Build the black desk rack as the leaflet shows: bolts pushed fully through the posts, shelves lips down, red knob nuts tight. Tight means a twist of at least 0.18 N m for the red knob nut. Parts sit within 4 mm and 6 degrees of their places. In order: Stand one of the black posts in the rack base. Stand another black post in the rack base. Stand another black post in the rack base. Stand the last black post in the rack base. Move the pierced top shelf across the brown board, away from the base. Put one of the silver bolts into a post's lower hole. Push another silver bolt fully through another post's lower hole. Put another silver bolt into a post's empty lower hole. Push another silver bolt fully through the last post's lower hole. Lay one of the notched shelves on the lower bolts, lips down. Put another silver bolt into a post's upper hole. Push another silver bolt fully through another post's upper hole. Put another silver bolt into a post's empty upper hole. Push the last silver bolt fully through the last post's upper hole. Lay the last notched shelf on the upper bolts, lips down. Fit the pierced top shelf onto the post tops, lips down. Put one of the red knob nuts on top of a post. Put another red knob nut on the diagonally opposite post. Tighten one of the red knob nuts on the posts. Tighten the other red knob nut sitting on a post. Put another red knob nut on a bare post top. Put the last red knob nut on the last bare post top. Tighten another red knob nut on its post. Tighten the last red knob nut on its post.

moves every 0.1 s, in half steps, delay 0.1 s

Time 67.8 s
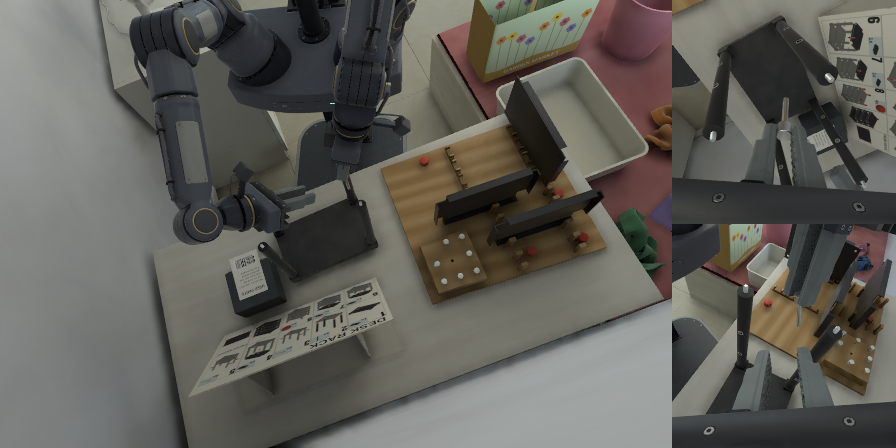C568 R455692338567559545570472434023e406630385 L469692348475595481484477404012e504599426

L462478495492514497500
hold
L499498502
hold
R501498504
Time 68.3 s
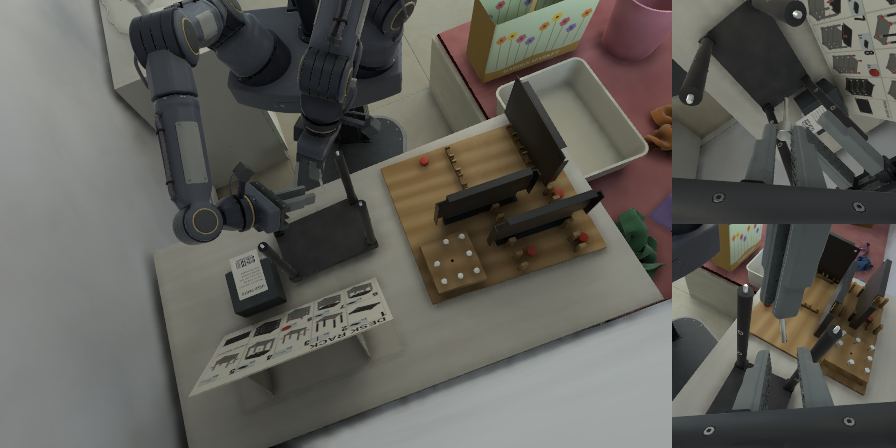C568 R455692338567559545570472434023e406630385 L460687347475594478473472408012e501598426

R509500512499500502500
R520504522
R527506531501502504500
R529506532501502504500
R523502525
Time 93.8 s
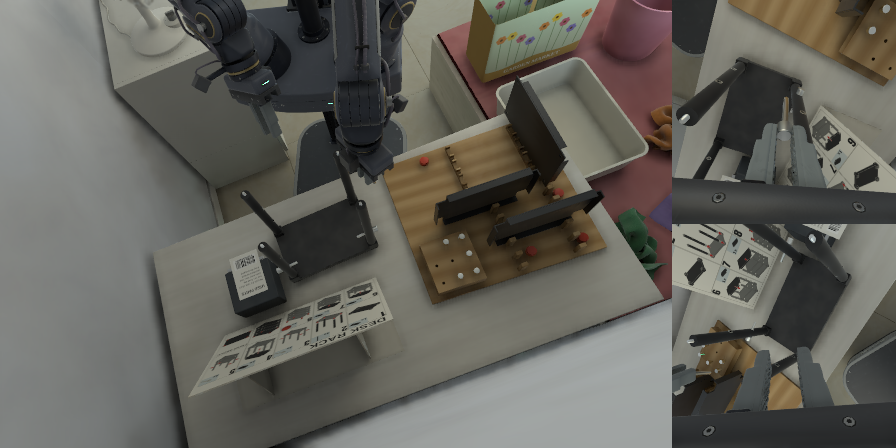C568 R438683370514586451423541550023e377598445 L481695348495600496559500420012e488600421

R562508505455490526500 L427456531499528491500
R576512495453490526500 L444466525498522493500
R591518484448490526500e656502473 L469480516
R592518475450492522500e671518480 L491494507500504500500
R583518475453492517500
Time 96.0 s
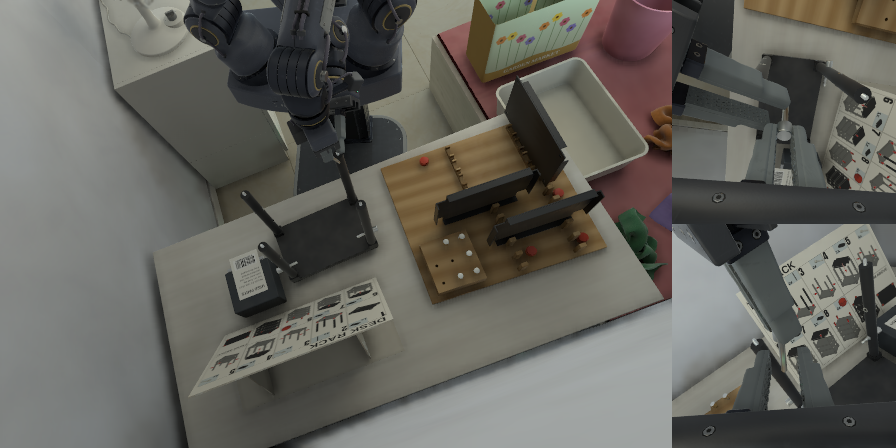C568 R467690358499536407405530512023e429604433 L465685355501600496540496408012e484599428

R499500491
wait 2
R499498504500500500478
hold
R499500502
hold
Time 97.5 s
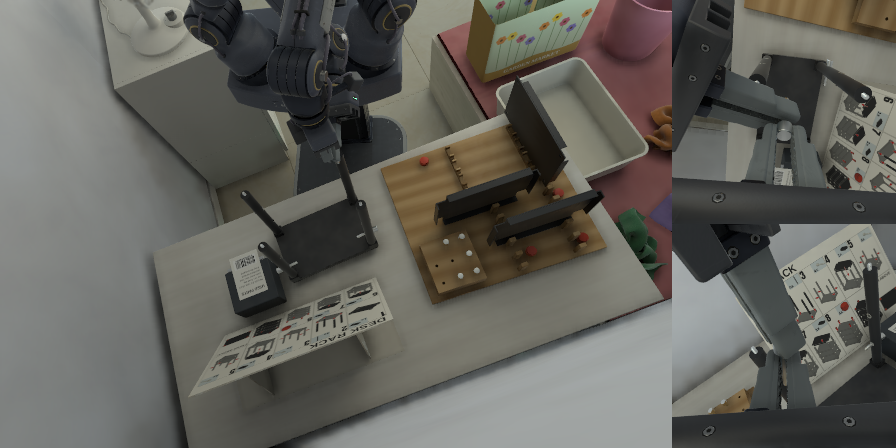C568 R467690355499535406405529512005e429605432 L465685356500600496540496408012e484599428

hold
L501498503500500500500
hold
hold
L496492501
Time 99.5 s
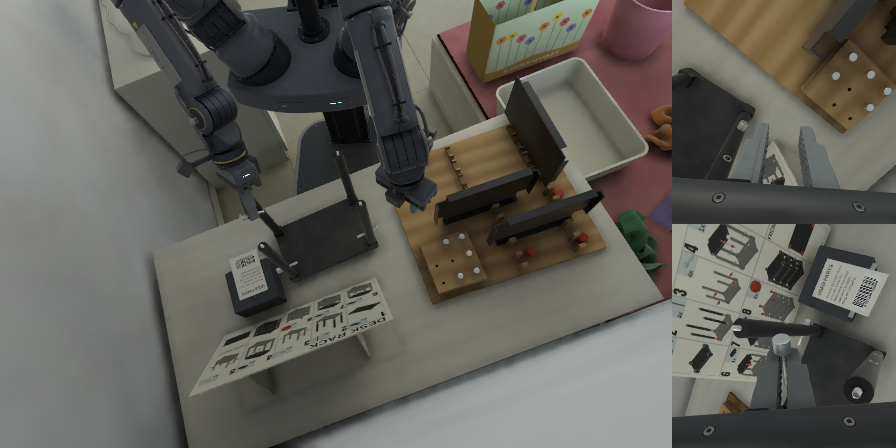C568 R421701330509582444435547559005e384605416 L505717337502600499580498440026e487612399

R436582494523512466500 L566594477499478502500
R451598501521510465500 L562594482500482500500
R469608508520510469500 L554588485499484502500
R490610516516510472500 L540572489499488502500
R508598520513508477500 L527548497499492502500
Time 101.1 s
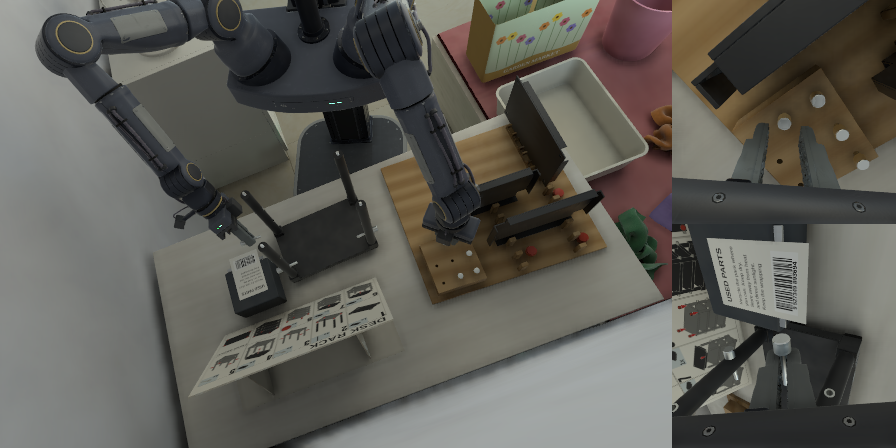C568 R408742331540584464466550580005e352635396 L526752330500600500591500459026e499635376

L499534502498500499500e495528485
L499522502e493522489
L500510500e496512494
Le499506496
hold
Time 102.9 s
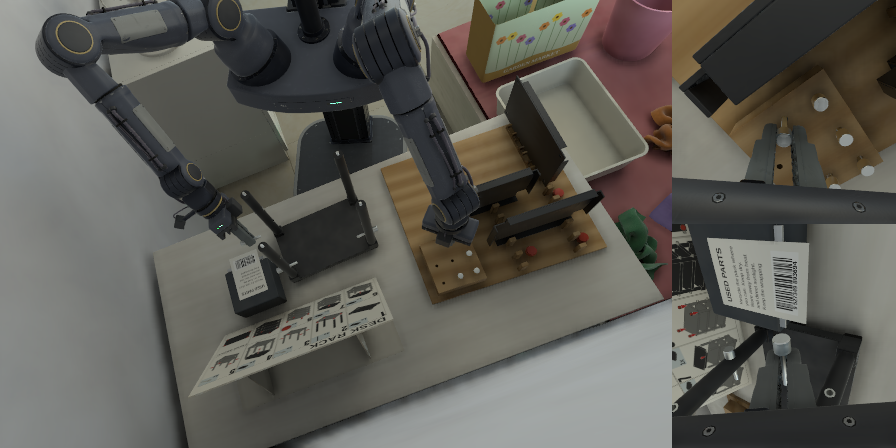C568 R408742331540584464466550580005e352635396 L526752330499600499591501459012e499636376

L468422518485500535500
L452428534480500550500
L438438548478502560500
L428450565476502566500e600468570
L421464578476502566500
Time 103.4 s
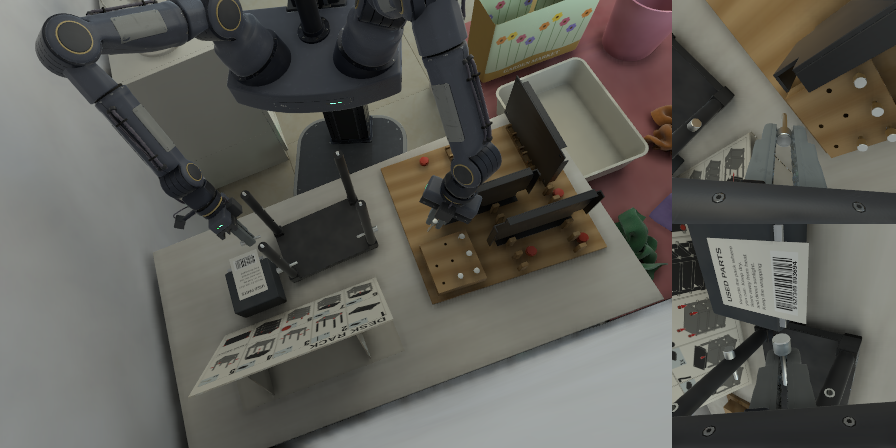C568 R408742331540584464466550580005e352636396 L516734336466593486587525457012e516620392

L423482585477500564500
L428496589479500565500
L434516583479500565500
L440530574476500566500e592608463
L448542562477498564500e589642453
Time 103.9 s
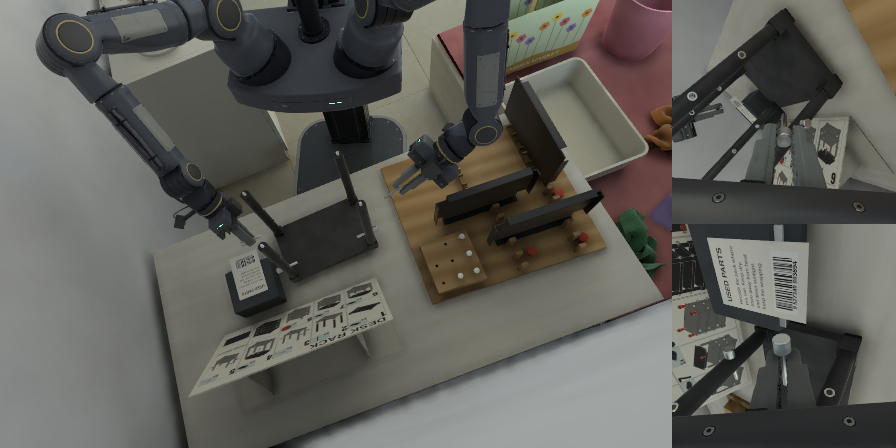C568 R408742331540584464466550580005e352636396 L497731357422555471561559447012e540624400

L453546555476496561500
L462542546479496552500
L473534535484496539500
L484520522490498522500
L492506510
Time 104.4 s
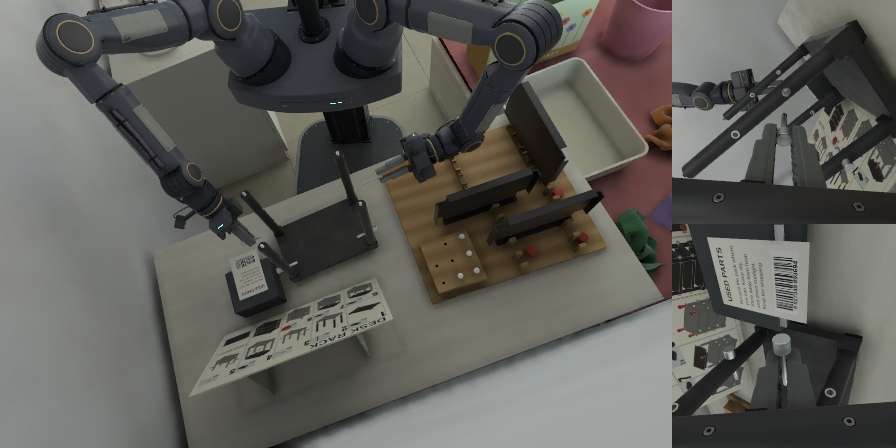C568 R408742331540584464466550580005e352636396 L486741370408506462530571436012e559662393

R499498502
hold
R499500504 L499500502
R495508520 L495506502
R492518535 L490510503
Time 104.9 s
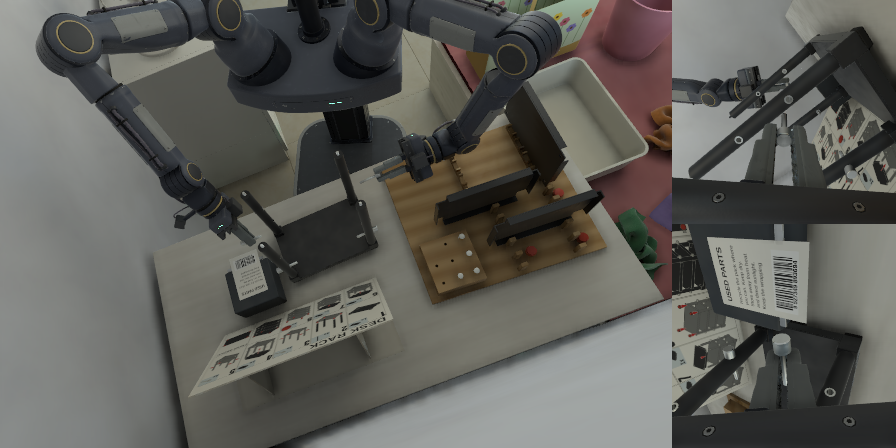C568 R408742331540584464466550580005e352636396 L485742371407502462528570435012e559666393

R488522545 L488512504
R491520543501500498500 L487512506
R497512531 L489508502
R505506517 L490504499
R511500506 L489500496
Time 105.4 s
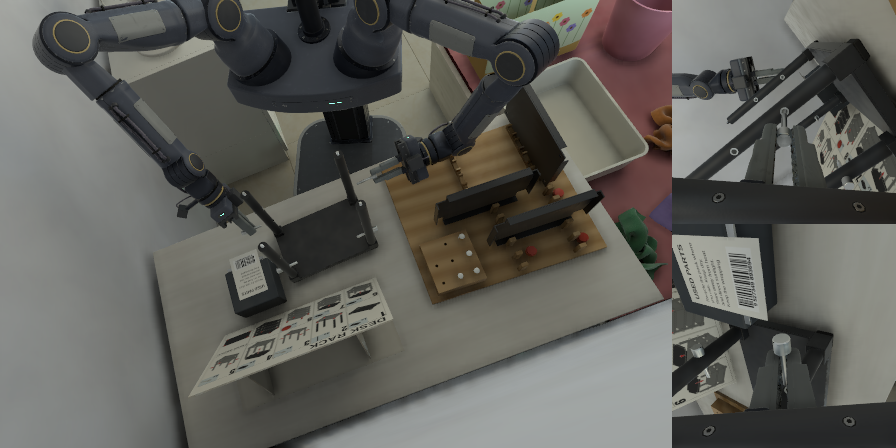C568 R406747340541584464467550580005e350636398 L483745371407502462528570435012e559669392

R511500506 L488498498499502502500
R509498505 L490498499
R507498505 L494498500500500500500
R503496503 L496496501
R501494503 L497494501
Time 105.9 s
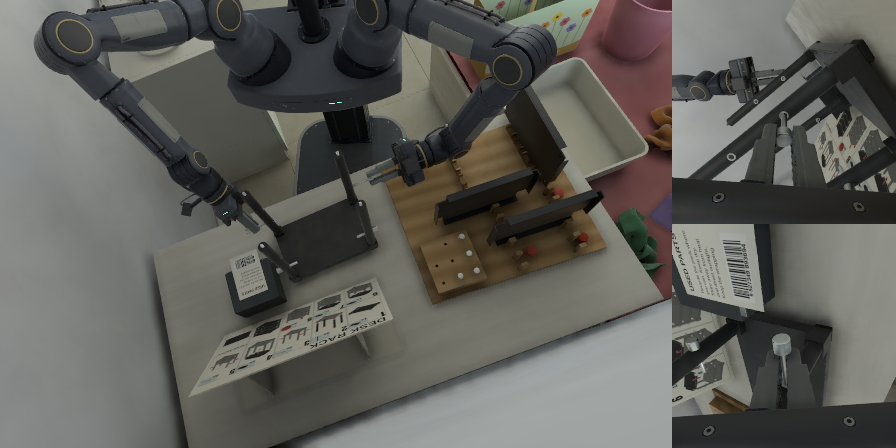C568 R409747341541584465467550580005e352635396 L480745370407501463527571435012e558670391

R499496504 L500496500
R500500506 L501500498
R498504506 L501504498
R499506502 L499504502
R501504498 L498502506
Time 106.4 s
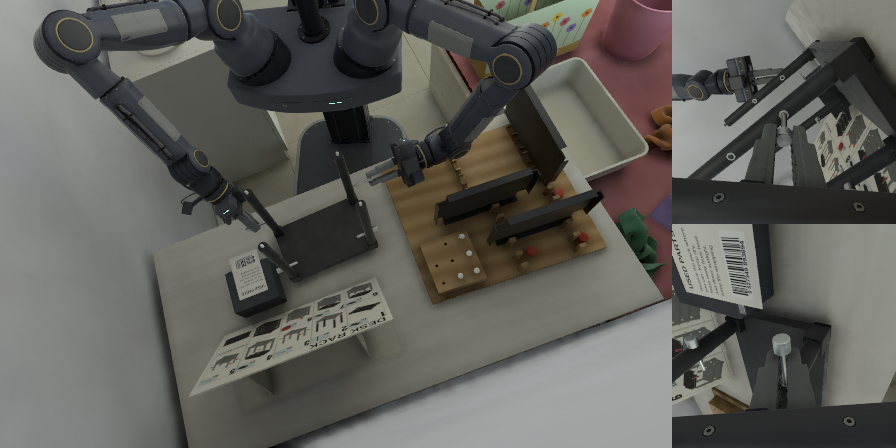C568 R409747342541584465467550580005e352635397 L480745370407502463527571435012e558670390

R504500495 L495502507
R504496495 L495498507
R501494498 L498496506
R499492504 L499494502
R499494508 L499494497
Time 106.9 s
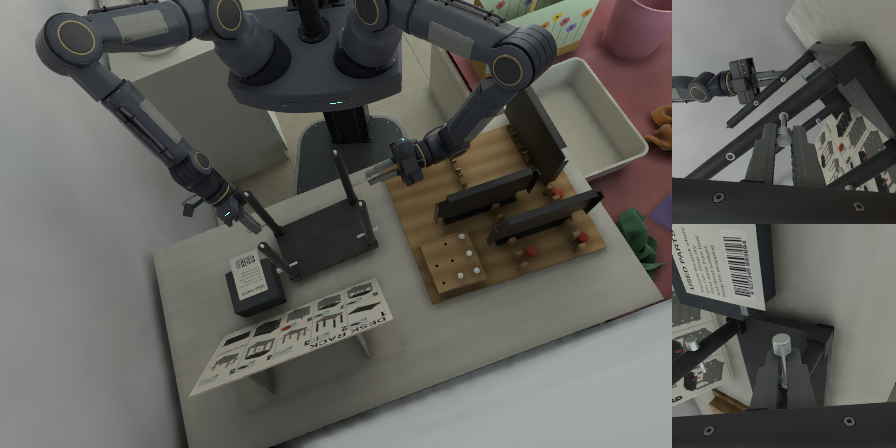C568 R409747341541584465467550580005e353635396 L480745371407502462528571435012e558670391

R504498508 L495498496
R508502507 L492502497
R514502507 L487500495
R522502510 L483500494
R522498510 L480498495
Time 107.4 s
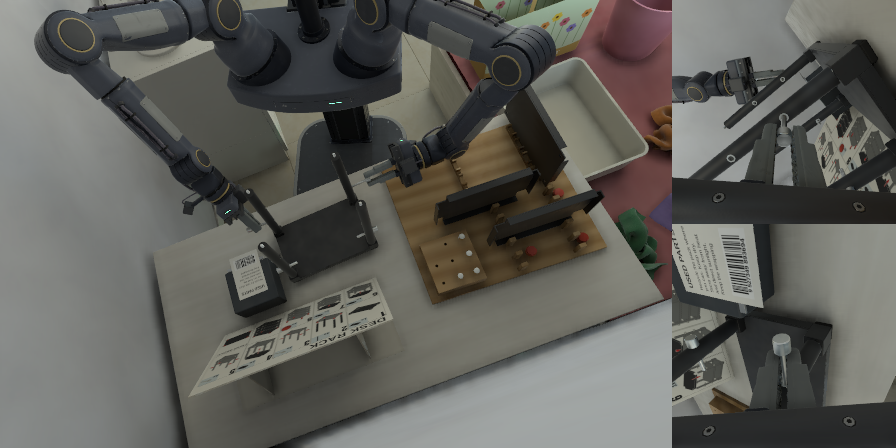C568 R410747342541584464467550580005e354634396 L478745370407502463528571435012e558670390

R519498511 L480498495
R516498508 L484498496
hold
hold
L494498500
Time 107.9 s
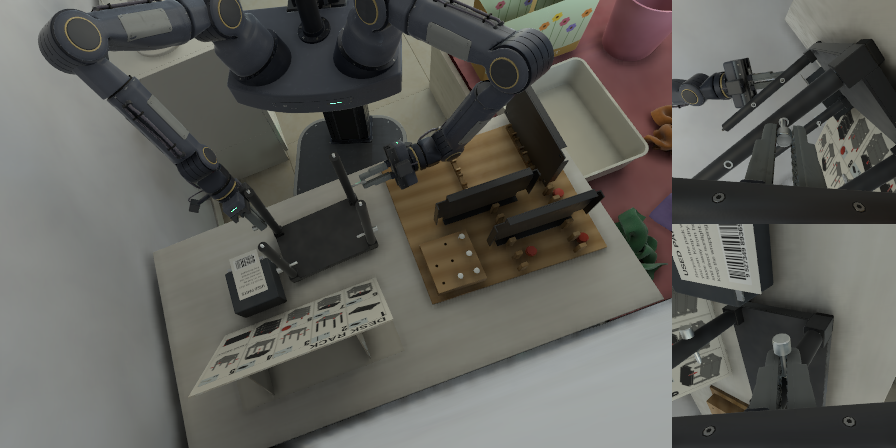C568 R413747343540584464467550580005e358632394 L476745369407502463528571435012e557671389

hold
R501498503 L499498502
R496498501499500497519 L503498503
L503498503
R497498501500500500500 L503500503
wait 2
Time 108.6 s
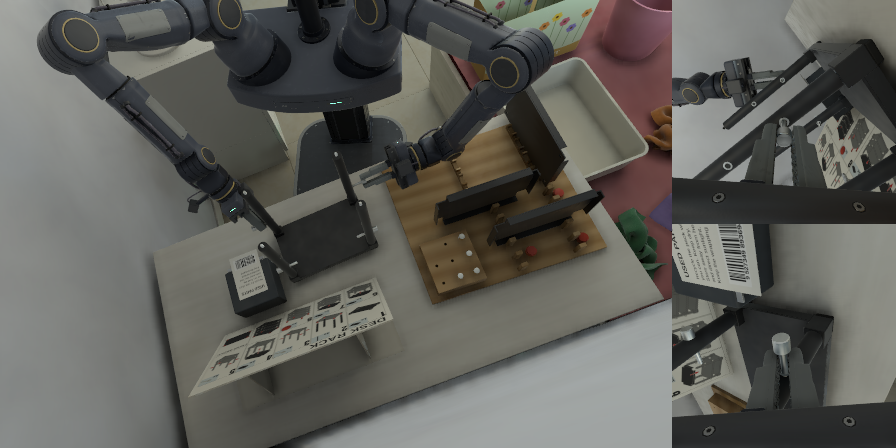C568 R412747343541584464467550580016e356633395 L476745369407502463528571435012e557671389

L499498502
R497498501
R486500497
R474500491
R468500489
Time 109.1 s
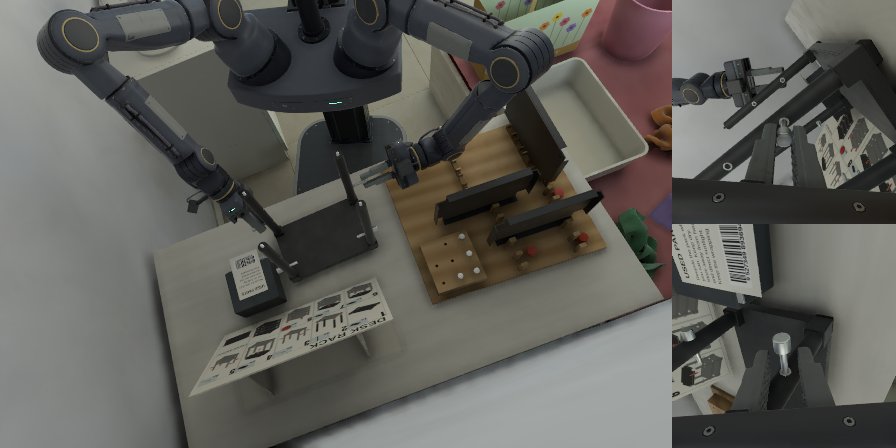C568 R411747342541584464467550580024e355633395 L476745369407502463528571435012e557671389

R470500489
R481500493
hold
R499498502
hold
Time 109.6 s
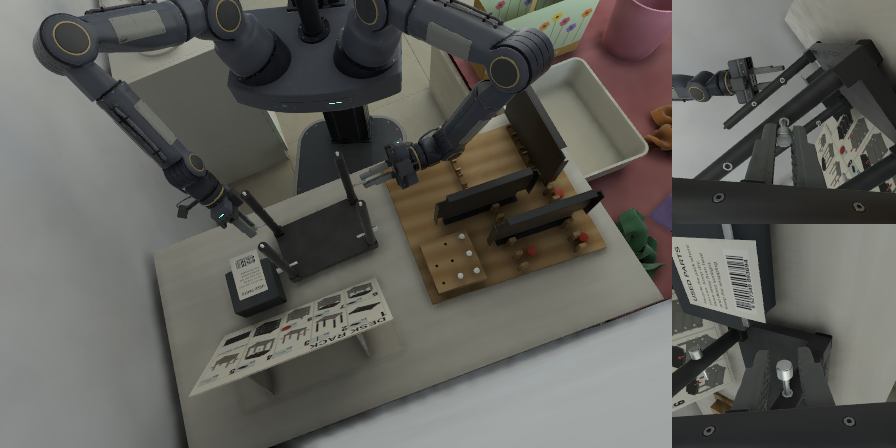C568 R406747340541584464467550580024e350636397 L476745369407502463528571435012e557671389

R499498502500500500476
hold
hold
hold
hold
R505498504 L494498500
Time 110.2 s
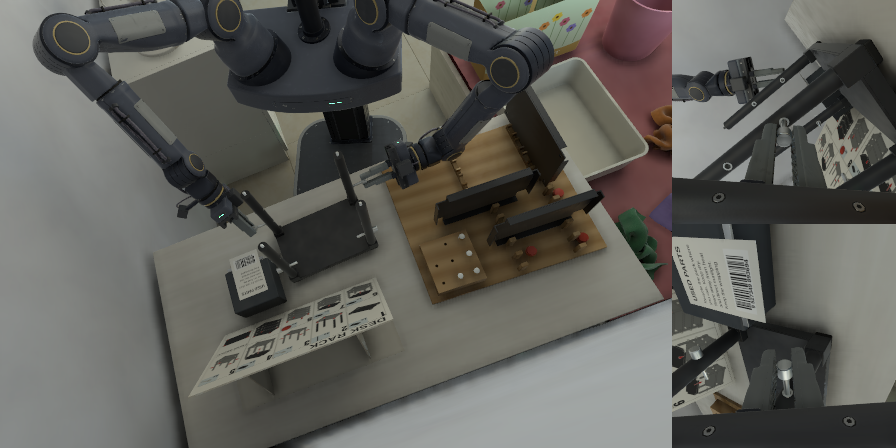C568 R406747340541584464467550580013e349636397 L476745369407502463528571435012e557671389

R513498507 L488498498e491502490
R517498511 L482498496e488502487
R525498513 L477498494
R533498516 L470498489
R534498517 L468498489
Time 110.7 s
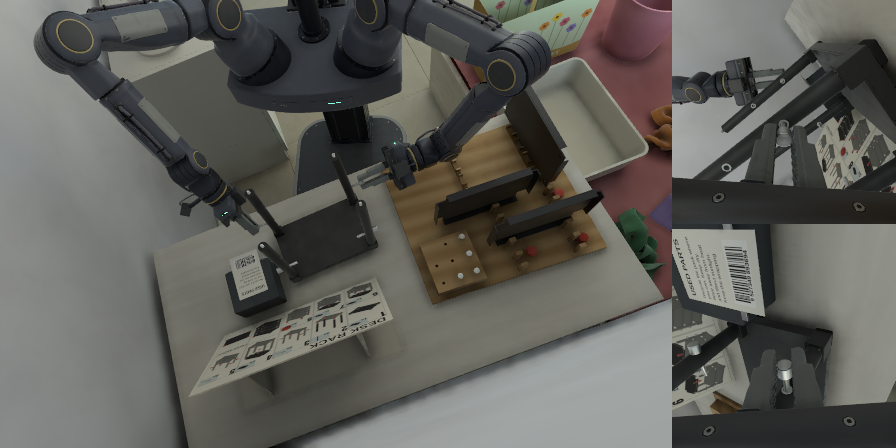C568 R408747341540584464467550580013e353634396 L474745368407502462528571435012e556671388

R533498516 L470498489
R529498515 L473498492
L480498495
hold
hold
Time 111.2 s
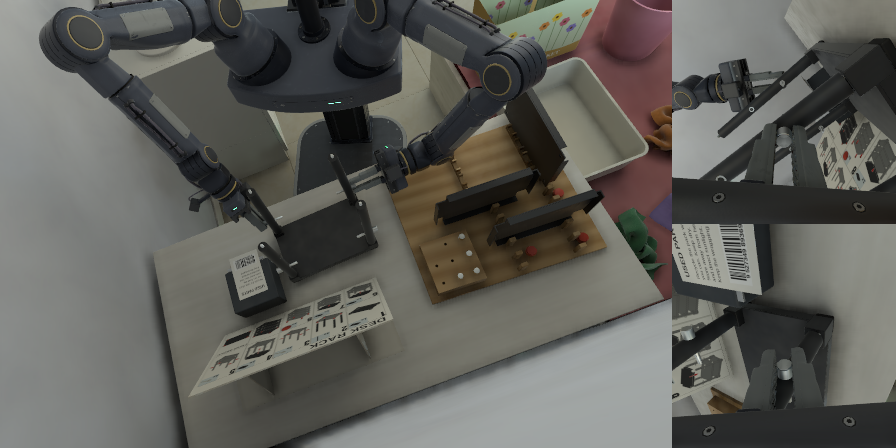C568 R413747343539584463467550580013e359631394 L469745366407502462528571435013e554672386

R511500506 L490500499
R503500503 L497500501
R497500501 L501500503
R494500500498498499514 L504500506502500501513
R494500500 L504500506
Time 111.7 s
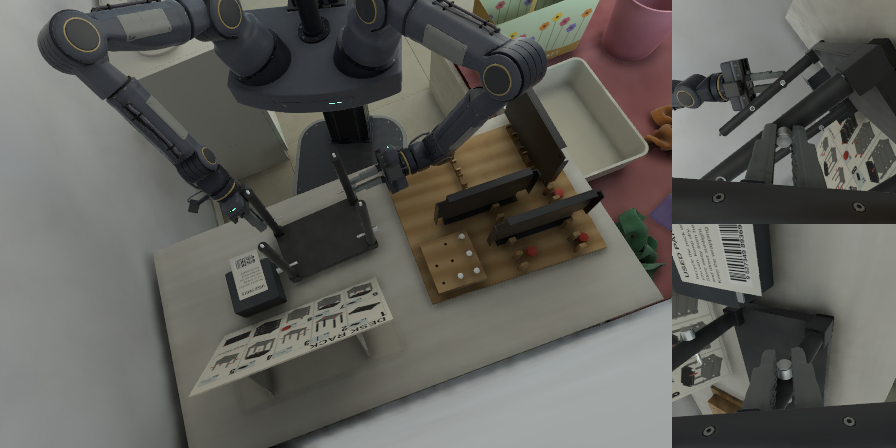C568 R412747342540584464467550580013e357633394 L470745366407501463527571435012e554672386

R497498501500500500500 L503500503
hold
hold
hold
hold
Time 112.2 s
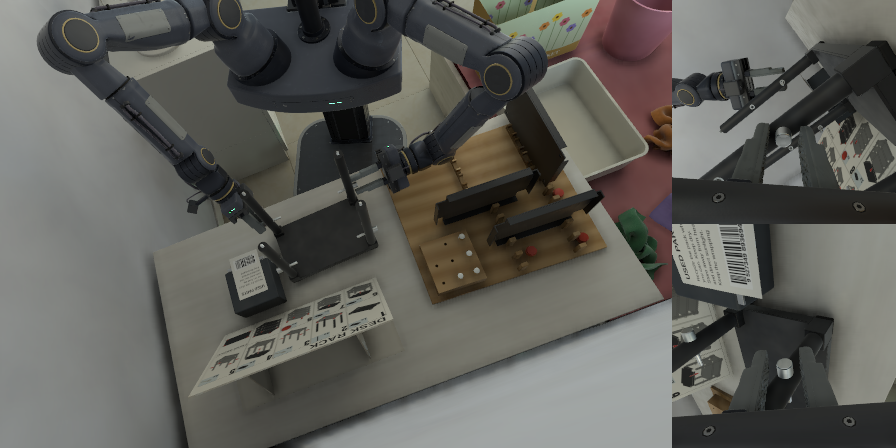C568 R412747342540584464467550580027e356633395 L471746366407501462527571435025e555672386

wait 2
R496500501 L503498503
R484500496 L516498508
R472498490 L533496514499502497515
R466498488 L555490520500506489500
R465500490 L573482522499510480500
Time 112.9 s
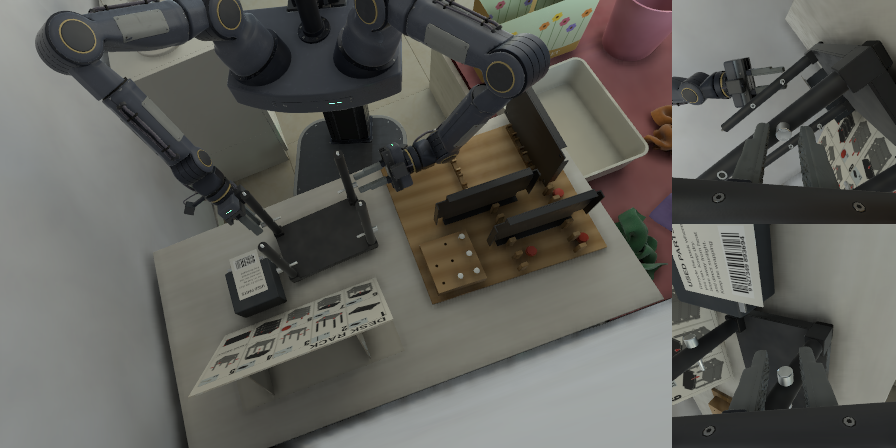C568 R409747341540584464467550580027e353634396 L474745368407502463527571435025e556671388

R477500494 L585470518497514471500
L591460511496520464500e477378528
L594450504495522462500e462376529
L596444494493524459500
L596442488493524459500
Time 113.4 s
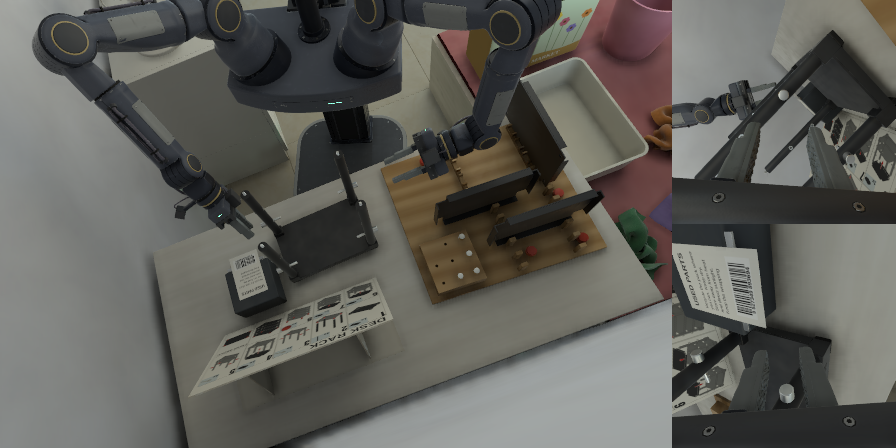C568 R404747339540584464467550580027e348637398 L496737371407526475535561429040e553645395

L596442481492526457500
L600446476492526457500
L599454472492528457500
L605466467495528456500
L606480464495528454500
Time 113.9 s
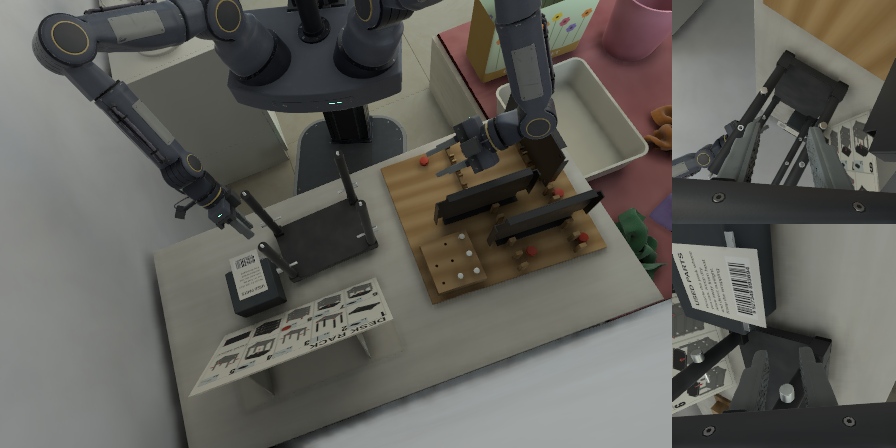C568 R404747339540584464467550580027e348637398 L522724366419559493538542417040e543624404

L605498461498528453500e480504474
L598514463499526455500e484518462
L584526466501522462500
L564528476500516470500
L534520487500510483500
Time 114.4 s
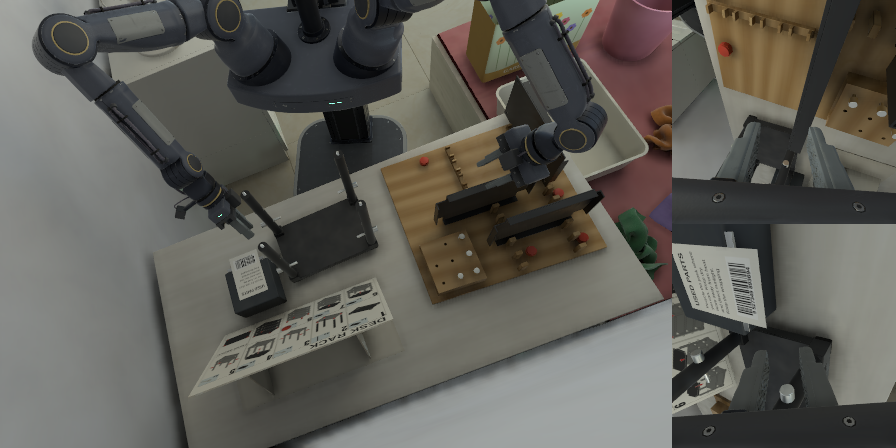C568 R404747339540584464467550580027e348637398 L548724356448585508530527409040e539625399

hold
hold
hold
hold
L490512503
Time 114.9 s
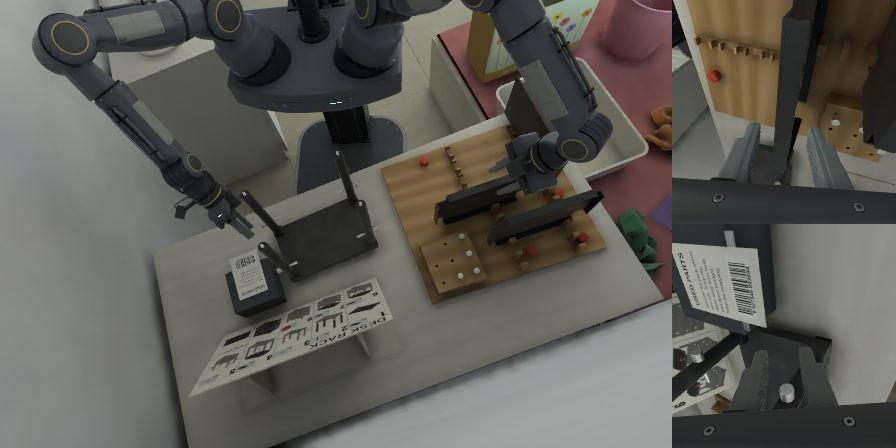C568 R404747339540584464467550580027e348637398 L552726354455589510528525407040e539627397

L481530506
L474546508
L469554508
L467560509
L469558508
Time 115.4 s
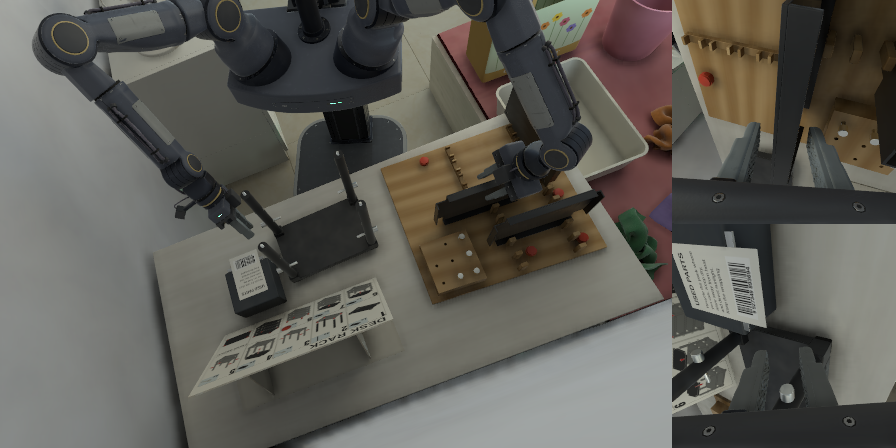C568 R404747339540584464467550580027e348637398 L547737355455589510528525407040e539629394

L478542507
L485526505
L492512504
hold
hold
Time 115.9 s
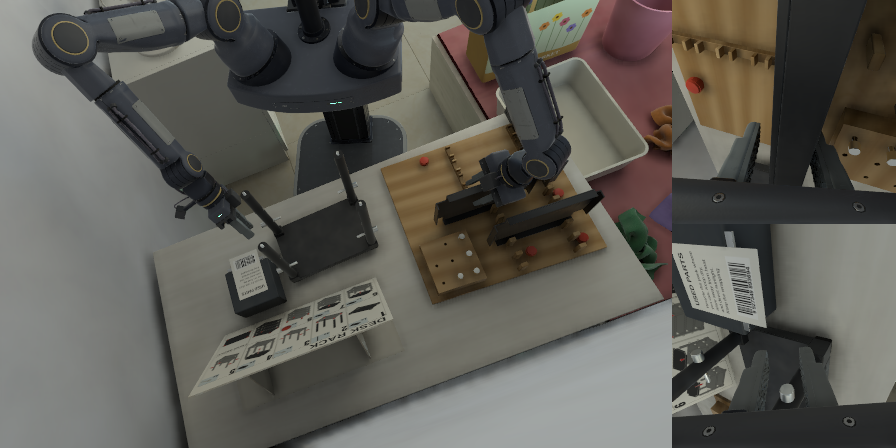C568 R404747339540584464467550580027e348637398 L543745356455589510528525407040e539633391

L499498502499500502460
hold
L499498502500500500500
hold
hold
hold
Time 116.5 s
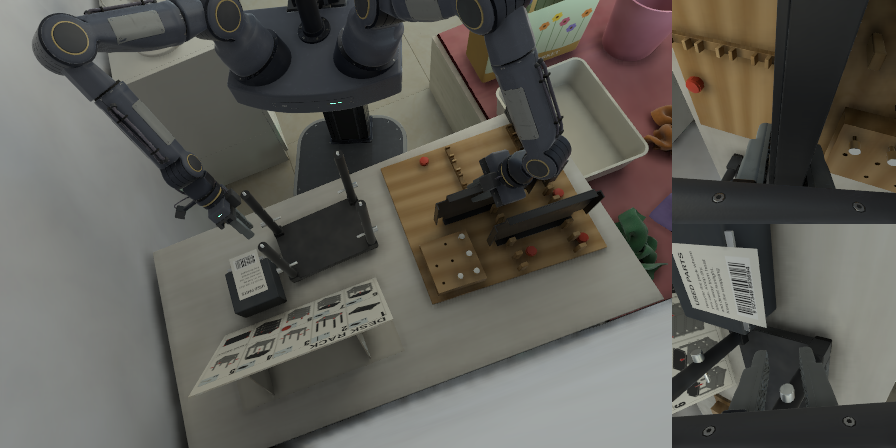C568 R404747339540584464467550580027e348637398 L542745356454589510528525407018e539633392

hold
hold
L499488502
L499476502e489490500
L499458502
L497442501500502500500
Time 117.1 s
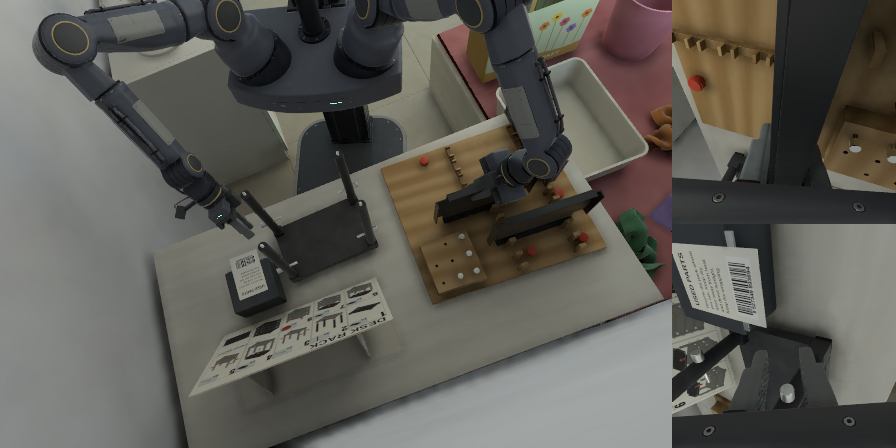C568 R404747339540584464467550580027e348637398 L542744356454588510528525407018e539632392

L497430503503508499500
L495428507507516498500
L488432510512530496500
L480440514517542495500
L473448516517550493500
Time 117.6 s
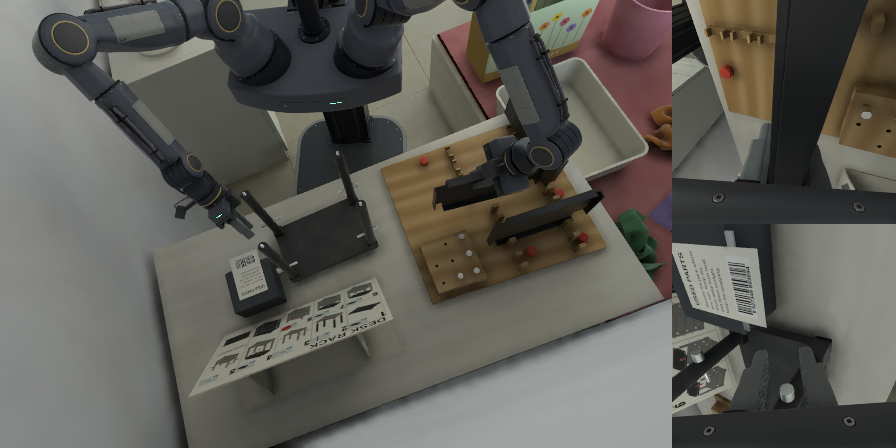C568 R404747339540584464467550580027e348637398 L541727358457588519517529406018e534624396

L465452519520554490500
L459454519521554488500
L455456518520554486500e441486485
L453460517518554485500e438486489
L450460516519556483500
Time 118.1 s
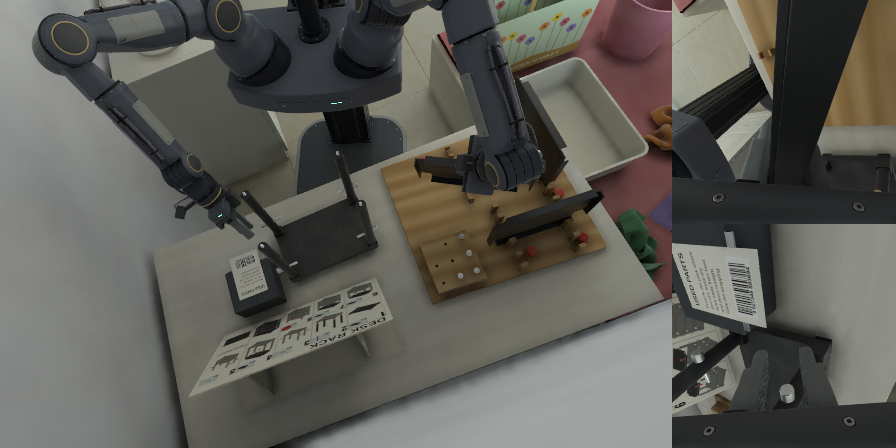C568 R404747339540584464467550580027e348637398 L533716361482585549478546414018e522620393

L448462513515554482500
L448462509513554481500
L449460505509554480500
L451460501508554477500
L452460498504554476500
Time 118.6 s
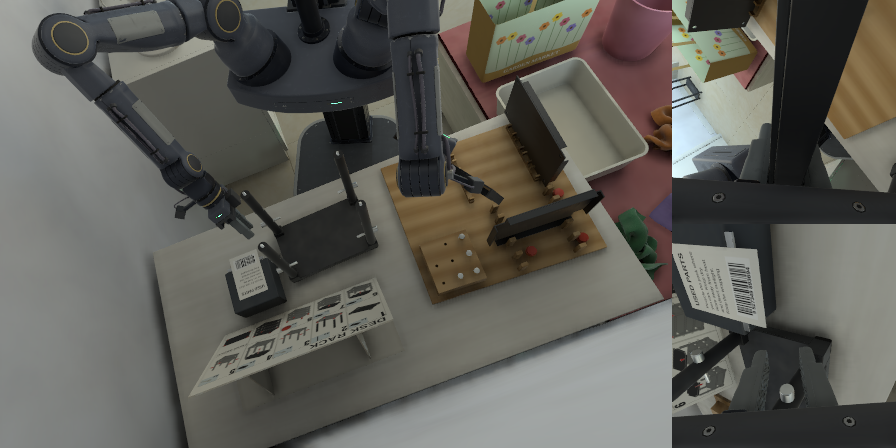C568 R404747339540584464467550580027e348637398 L520706364523577559450562440018e507616394

L455462496502552475500
R501498503 L453460494503552473500
L454460492501552473500e436488519
L453460489499552472500
L451460489497552471500
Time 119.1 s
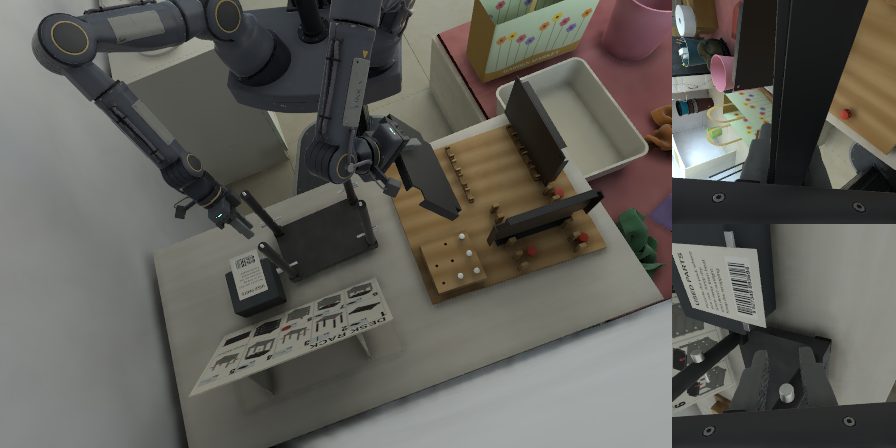C568 R404747339540584464467550580027e348637398 L507696362565565539443576468018e491612399

L447460487498552470500
L445462487496550471500
L439462487496552471500
L436462490496550471500
L427464489496550471500
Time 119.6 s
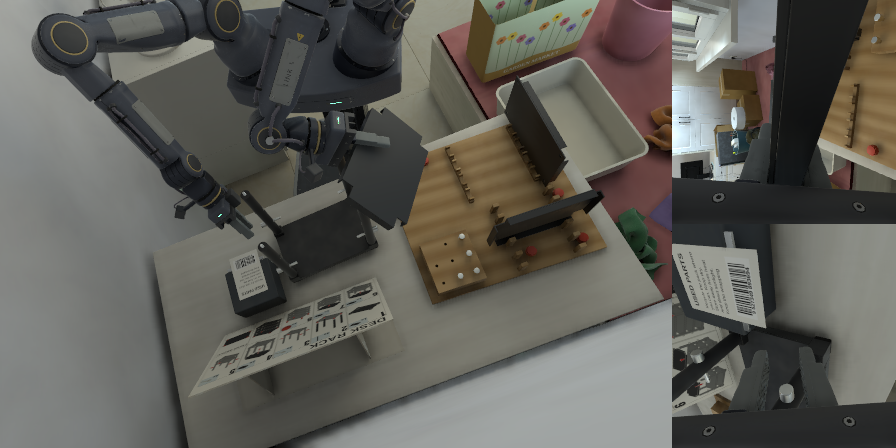C568 R404747339541584464467550580027e348637398 L493686358589545501456589491018e477609406

L421470489494550470500
L416478487496552471500
L409486487497552471500
L404500485501550475500
L402512482502548477500
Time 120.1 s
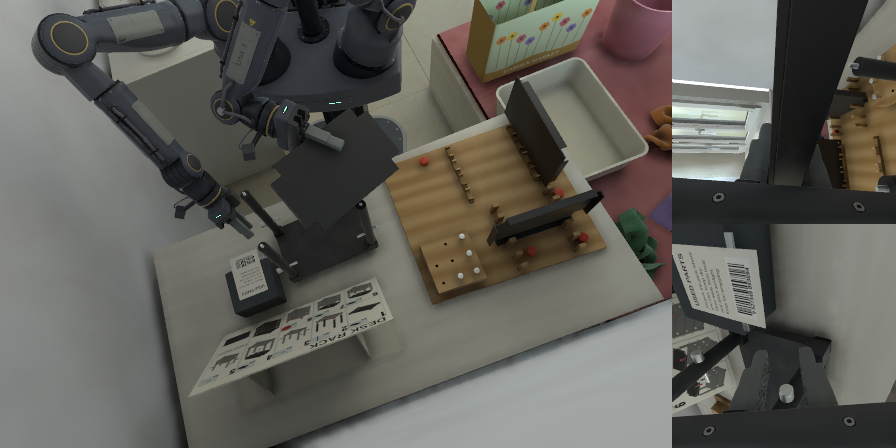C568 R404747339541584464467550580027e348637398 L471680355588520456480598503018e463611413

L412520484502542482500
L433522487503532486500
L466514494503516492500
L490504499501506498500
L502498501
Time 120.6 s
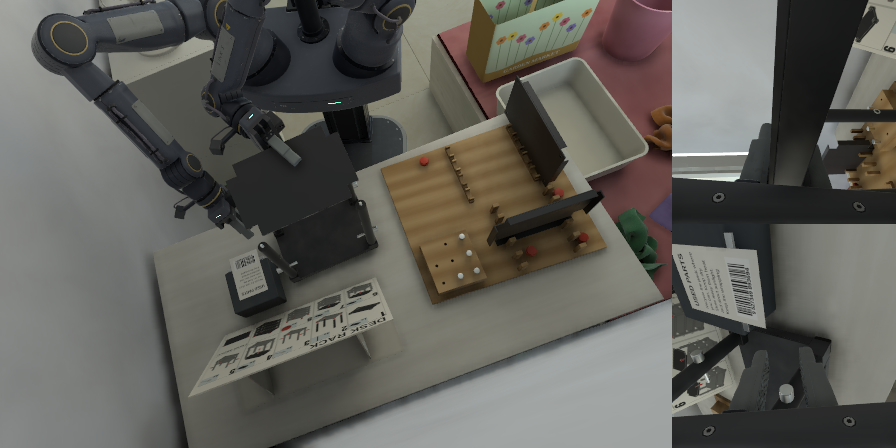C568 R404747339541584464467550580027e349637398 L451684351572509431497599510018e451617415

hold
hold
hold
L506498502
L506498502497500501500
hold
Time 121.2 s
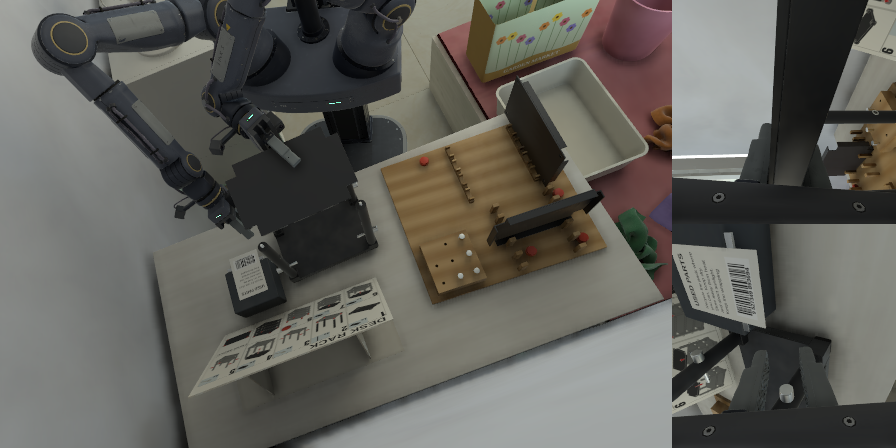C568 R404747339541584464467550580027e348637398 L451685350571510431497599510018e452617415

L503496503
hold
hold
L502516501498500499500
L502536501
L502550501496500499500
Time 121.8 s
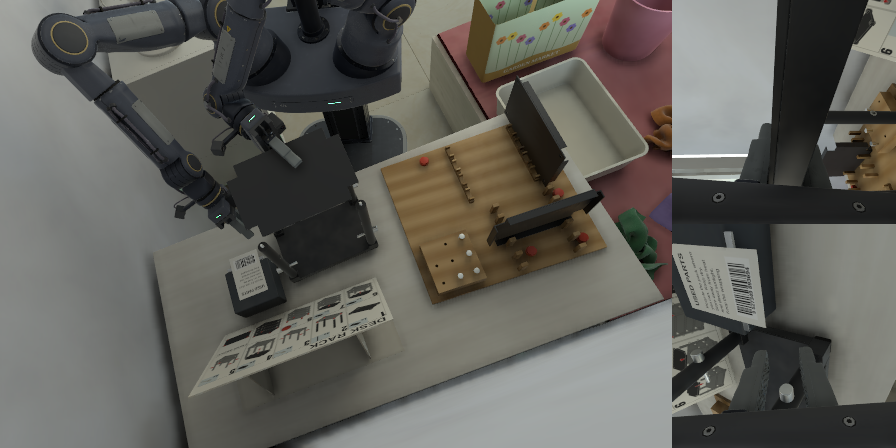C568 R404747339541584464467550580027e348637398 L451687350571509430496599510018e451618414

L503552499
L505544493
L509532486
L511524483
L511520483498500499500
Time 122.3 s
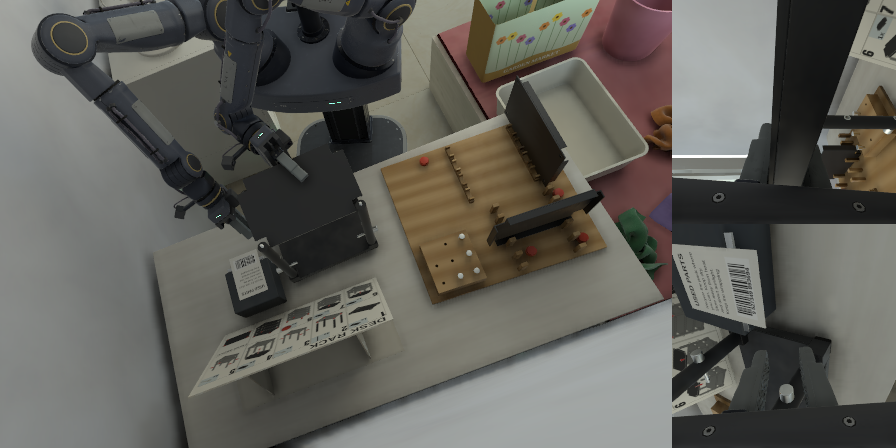C568 R404747339541584464467550580027e349637398 L452698348571508430497600508018e445626410

L508520490
L505526498
L501526503
L501522503
L501512503
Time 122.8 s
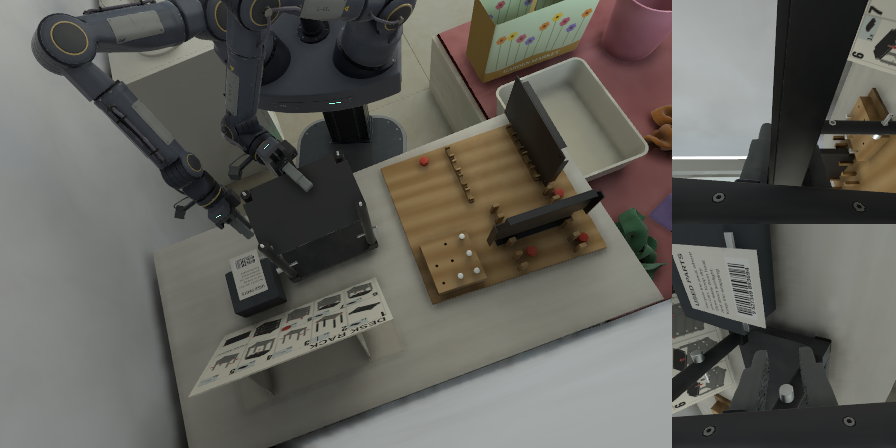C568 R404747339541584464467550580027e348637398 L453705346571507430497600508018e442631407

hold
hold
hold
L503518503496500499500
L503540503492500497500
L501558503489500496500
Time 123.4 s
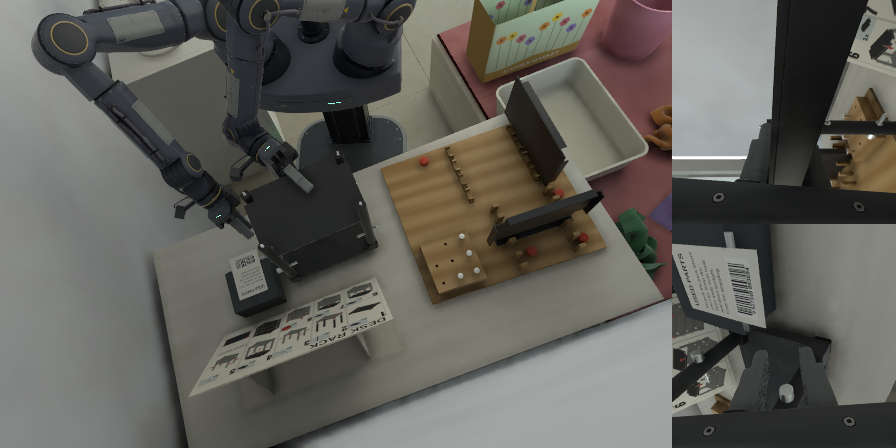C568 R404747339541584464467550580027e348637398 L453708346571507430497600507018e441633406

L501560504487500495500
L502564505489500496500
L502564505489500496500
L502568505487500495500
L501566504487500495500
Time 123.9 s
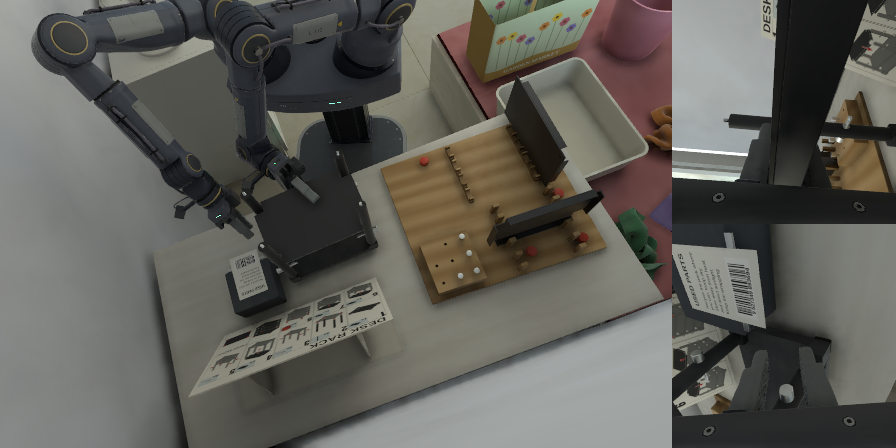C568 R404747339541584464467550580027e349637398 L453724347572497430502600498018e431652403

L501560504490500499500
L502554505492500499500
L502546505
L501538503
L501528503
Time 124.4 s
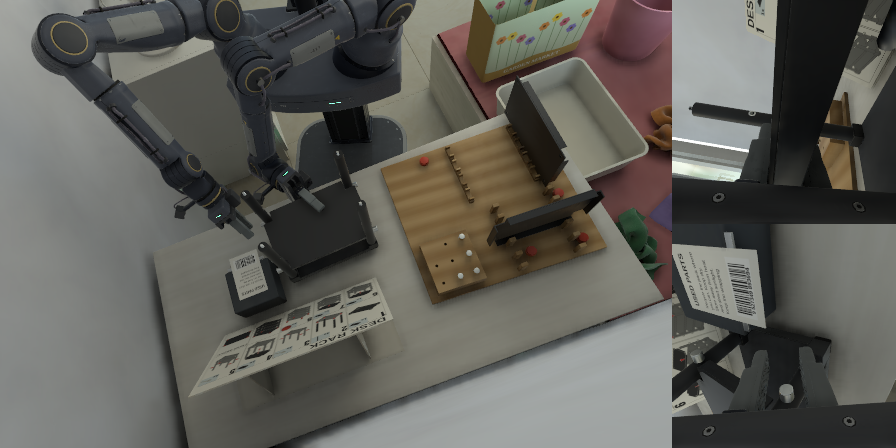C568 R404747339541584464467550580027e349637398 L453740347572490431504599490018e427670403

L501524503502502501512
hold
L502504501
hold
hold
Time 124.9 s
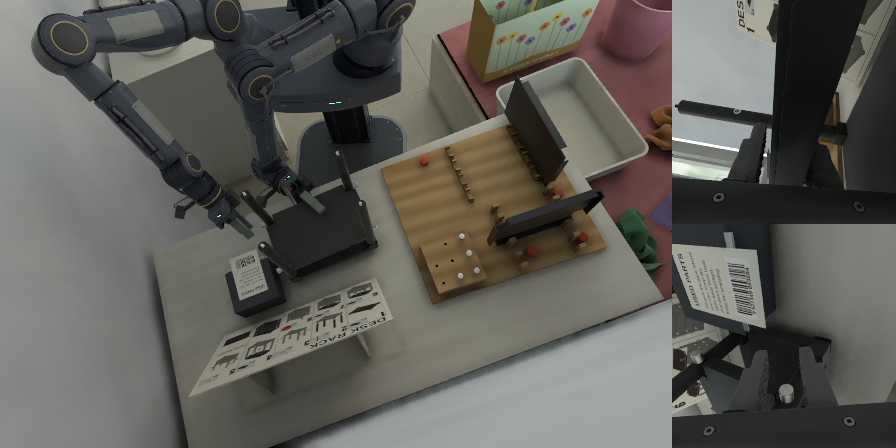C568 R404747339541584464467550580027e349637398 L453745347571490430504599489030e426675403

hold
R490480516508510494500 L484500522
R477460530517522489500 L464504540
R464440547525532483500 L449506554
R458432557533538480500e471456581 L446502555500498500496
